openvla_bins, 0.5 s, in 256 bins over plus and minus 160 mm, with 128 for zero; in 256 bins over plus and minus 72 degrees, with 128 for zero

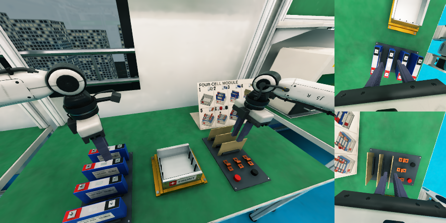R 322 114 513, 0 82 58, 24 56 -79, 22. L -218 139 396, 0 82 58, 57 47 -67, 50. Base. Camera 520, 0 -82 -58

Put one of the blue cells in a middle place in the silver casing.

128 128 128 128 128 128 44 107 152 139 128 155 148 87 128 128 128
